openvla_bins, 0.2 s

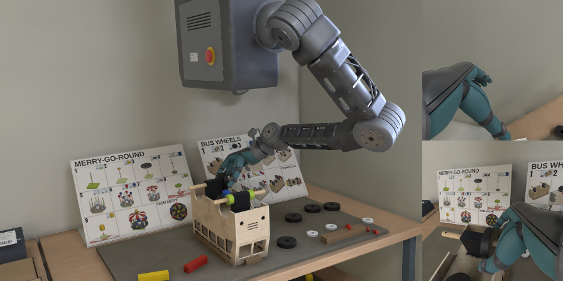R 41 130 1393, -52 84 -15, -46 -13 88, 47, tips 15 4 124, 15 89 125, 6 44 67, -10 42 59. L 407 -298 1597, 6 98 19, -89 14 -44, 96, tips 15 12 123, 21 -106 124, 4 -106 125, -13 -107 122. Base. Camera 589, -6 -98 -19

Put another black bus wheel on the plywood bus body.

128 128 128 128 128 128 126 128 129 128 128 127 128 128 128 130 128 127 130 128 128 128 128 128 128 255 128 128 128 128 128 128 128 128 128 128 128 128 128 128 128
